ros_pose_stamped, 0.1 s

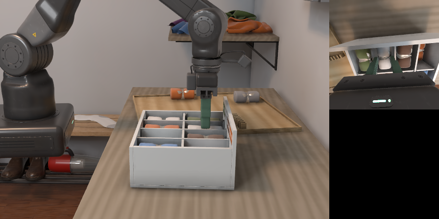R 532 -269 99, 0 0 -100, -13 -99 0, 36. Base. Camera 363 -1267 419, 7 96 -28, 100 -7 0
pose: {position: {x: 0.5317, y: -0.2688, z: 0.0993}, orientation: {x: 0.998, y: -0.065, z: 0.001, w: 0.002}}
gripper: {position: 0.0359}
base: {forward: 0.0000, left: 0.0000, turn_left: 0.000}

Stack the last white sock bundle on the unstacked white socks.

pose: {position: {x: 0.5372, y: -0.2545, z: 0.1324}, orientation: {x: 0.998, y: -0.065, z: 0.001, w: 0.002}}
gripper: {position: 0.0539}
